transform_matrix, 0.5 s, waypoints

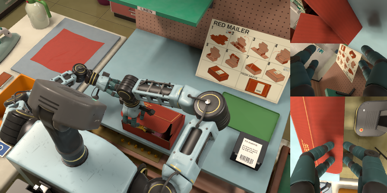R 391 29 1005, 9 0 -100, -100 1 -9, 16, tips 19 -16 131, 19 16 131, -19 16 131, -19 -16 131. L 537 169 939, 22 -91 -35, 66 40 -63, 91, tips 19 54 131, 19 -54 131, -19 -54 131, -19 54 131. Base. Camera -164 -336 2011, 53 30 -79, 46 -89 -3
right matrix: -0.009 -0.996 0.090 0.391 -1.000 0.009 0.000 0.029 0.000 -0.090 -0.996 1.005; gripper: 0.016; thumb: 0.019 -0.016 0.131; index: 0.019 0.016 0.131; middle: -0.019 0.016 0.131; ring: -0.019 -0.016 0.131
left matrix: -0.720 0.659 0.220 0.537 0.093 0.405 -0.910 0.169 -0.688 -0.634 -0.352 0.939; gripper: 0.091; thumb: 0.019 0.054 0.131; index: 0.019 -0.054 0.131; middle: -0.019 -0.054 0.131; ring: -0.019 0.054 0.131
base: 0.000 0.000 0.000

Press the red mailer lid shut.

right matrix: -0.008 -0.991 0.131 0.390 -1.000 0.008 -0.004 0.028 0.003 -0.131 -0.991 1.001; gripper: 0.015; middle: -0.019 0.017 0.131
left matrix: -0.781 0.624 0.038 0.560 0.170 0.271 -0.948 0.097 -0.601 -0.733 -0.317 0.939; gripper: 0.092
